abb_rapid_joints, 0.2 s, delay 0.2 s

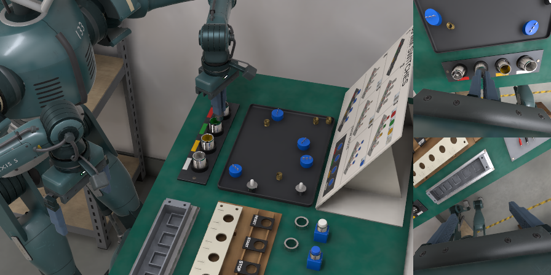R joints 107 59 -84 116 108 -104 60, 379 -243 240, 0 0 -100, 0 -100 0, 110. L joints 65 68 -65 131 83 -97 57, 338 261 92, 1 0 -100, -7 -100 -1, 7. Torso joints 388. Base. Camera 1076 -783 1195, -44 58 -68, 82 57 -4
T_ROB_R: MoveAbsJ [107.4,58.9,-84.2,116.2,107.7,-104.3,60.0], vmax, fine, tool0;
T_ROB_R: g_MoveTo 110.0;
T_ROB_L: MoveAbsJ [64.6,68.1,-64.7,131.4,83.3,-97.1,56.9], vmax, fine, tool0;
T_ROB_L: g_MoveTo 6.6;
Set_torso [388.1];
Set_base [0.0,0.0,0.0];

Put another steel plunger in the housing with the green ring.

T_ROB_L: MoveAbsJ [63.2,70.2,-64.9,134.1,83.0,-95.9,57.9], vmax, fine, tool0;
T_ROB_L: g_MoveTo 4.4;
